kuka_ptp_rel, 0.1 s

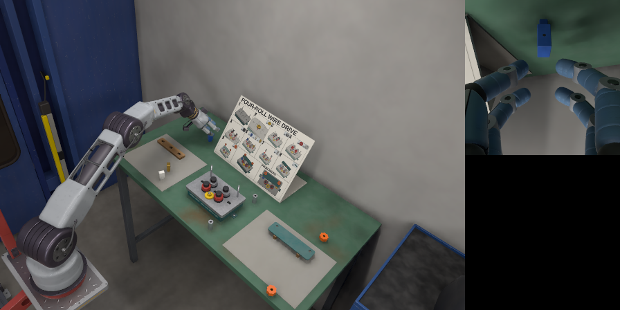R joints -18 61 49 -38 41 -30, 1174 177 73, 64 -22 -74, 33 95 0, 29, tips 18 -22 147, 18 22 146, -18 22 147, -18 -23 147. Torso joints 378. Base. Camera 125 -819 1156, 59 48 -65, 69 -72 9

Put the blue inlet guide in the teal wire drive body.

PTP_REL {A1 -0.22, A2 0.16, A3 -0.20, A4 -0.77, A5 0.48, A6 1.30}
GRIP(28.5)
